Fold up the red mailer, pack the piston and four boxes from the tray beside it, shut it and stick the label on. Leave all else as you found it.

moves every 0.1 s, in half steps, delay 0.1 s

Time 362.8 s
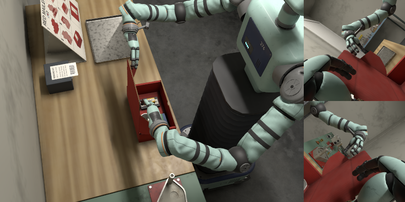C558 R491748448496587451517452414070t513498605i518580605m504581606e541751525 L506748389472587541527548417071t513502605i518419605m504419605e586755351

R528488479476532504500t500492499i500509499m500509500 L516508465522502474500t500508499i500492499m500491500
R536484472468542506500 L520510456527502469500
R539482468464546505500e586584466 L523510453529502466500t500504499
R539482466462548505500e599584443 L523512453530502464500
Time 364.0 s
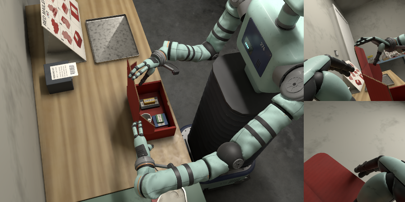C558 R495741420438545436469411467081t513490603i518589604m504590606e579778495 L504754371515564576551560439081t513510603i518411604m504410605e575741350

R542512510498500500500e530512520
R551510514e533512525
R550512512i500497501e538512521
R548514513i500495502e544508518
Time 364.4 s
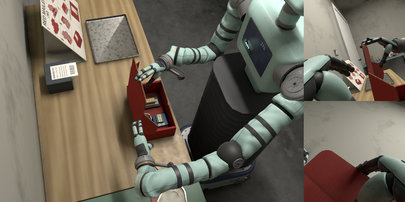C558 R502744420436543437469410470081t513490603i518593603m504590606e586780497 L505754372514565575551560439081t513510603i518411604m504410605e575741350

R547516513e546508518
R544518512i500493503e542506519
R540520511i500491503e538504520
R533522508i500490504e533502519
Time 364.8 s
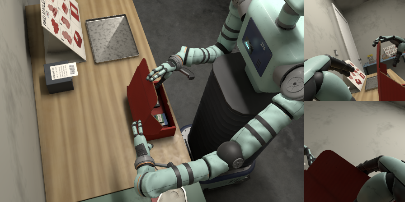C558 R513747423436543437469410470081t513490603i518594602m504590606e597782501 L504754372514565575551560439081t513510603i518411604m504410605e575741350

R529524507i500490504e529502518 L501498504
R527526508505500495500i500489504e527502516 L502498518
R523526509508500492500i500487505e525500510 L504500534
R519526510514500488500i499486505 L504500540
